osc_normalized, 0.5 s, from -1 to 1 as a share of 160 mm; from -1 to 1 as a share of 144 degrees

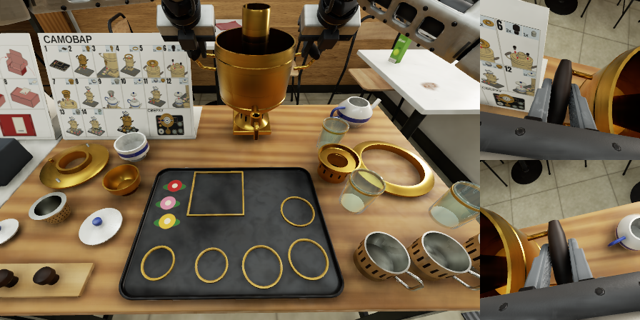R 688 -182 249, 63 0 -77, 1 -100 0, 24. L 684 108 250, 63 1 -77, 1 -100 0, 24. Base. Head 0 46. Camera 123 0 441, 69 0 -72, 0 -100 0

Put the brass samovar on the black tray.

[-0.544, 0.201, 0.049, 0.000, 0.000, 0.000, 0.77, -0.546, 0.195, 0.054, 0.001, 0.000, 0.000, 0.77, 0.000, 0.000, 0.000, 0.000, 0.000]
